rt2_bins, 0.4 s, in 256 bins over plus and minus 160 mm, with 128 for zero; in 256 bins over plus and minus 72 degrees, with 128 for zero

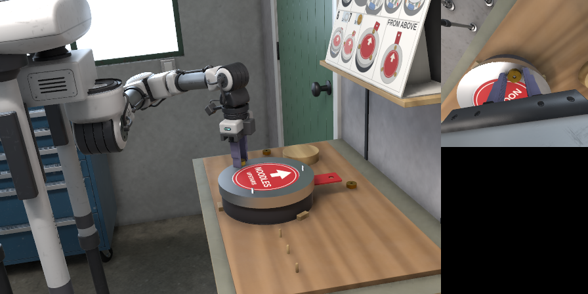R 567 87 103, 1 0 -100, 54 84 1, 34. Base. Camera 426 -1020 564, 8 93 -35, 99 -12 -10

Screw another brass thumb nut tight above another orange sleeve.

0 132 127 137 128 128 136 161 128 128 128
